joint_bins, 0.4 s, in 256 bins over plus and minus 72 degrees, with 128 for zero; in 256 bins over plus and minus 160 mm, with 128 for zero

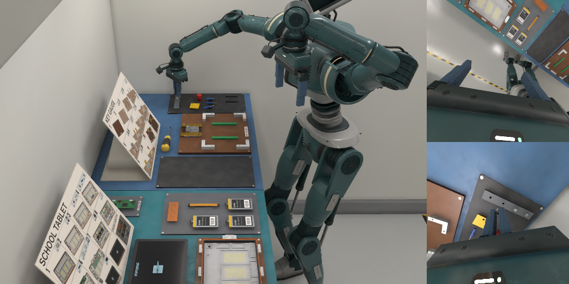R joints 71 76 -98 65 97 -64 -31, 400 -599 72, 0 -1 -100, 33 -94 0, 8. L joints 160 61 -126 94 -58 115 -151, 359 379 521, 0 0 -100, 0 -100 0, 110. Torso joints 473. Base. Camera 960 1428 1109, -29 -80 -53, -94 34 0

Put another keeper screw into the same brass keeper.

126 133 132 152 118 128 76 1 128 128 128 128 128 128 128 255 128 128 128 128
